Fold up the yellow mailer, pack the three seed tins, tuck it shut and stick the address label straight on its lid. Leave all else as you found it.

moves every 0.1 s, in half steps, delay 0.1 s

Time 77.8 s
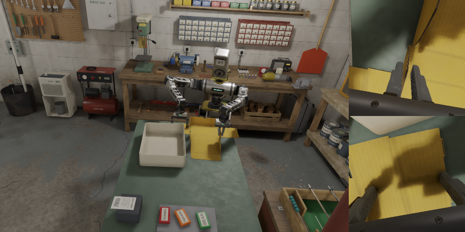C531 R518769655498598478400500508110e493697732 L596757617500600500400500507015e643706671

hold
L497504497500500500497
hold
L500504497500500500497
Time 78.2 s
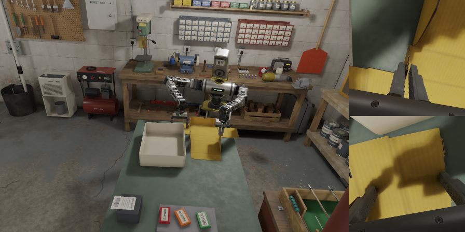C531 R518769655498598478400500508110e493697732 L596757617500600500400500507008e642706671

hold
hold
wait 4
L497502497
L499498501497500500500
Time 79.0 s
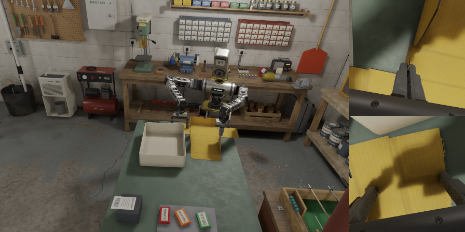C531 R518769655498598478400500508110e493697732 L597757616500600499400500507003e643706671

L501494507494500500500
L503492514490500501500
L503490520489500503500
L501490527487500501500
